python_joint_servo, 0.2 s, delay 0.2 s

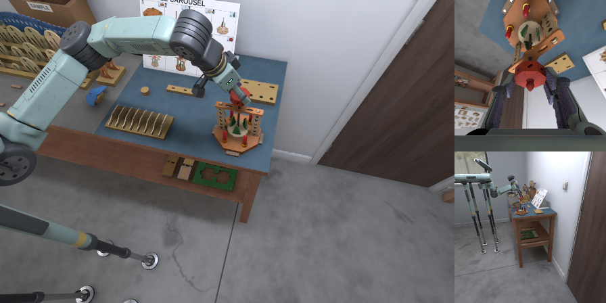R joints 16 108 73 85 98 93 123, 562 -548 1061, 35 -35 -87, 70 71 0, 53. Torso joints 609. Base. Camera 89 -627 1541, 50 12 -86, 24 -97 0
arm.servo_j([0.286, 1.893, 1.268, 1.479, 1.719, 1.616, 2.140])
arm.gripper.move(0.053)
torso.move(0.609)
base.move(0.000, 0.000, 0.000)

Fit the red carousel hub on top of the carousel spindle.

arm.servo_j([0.284, 1.881, 1.280, 1.489, 1.724, 1.606, 2.133])
arm.gripper.move(0.044)
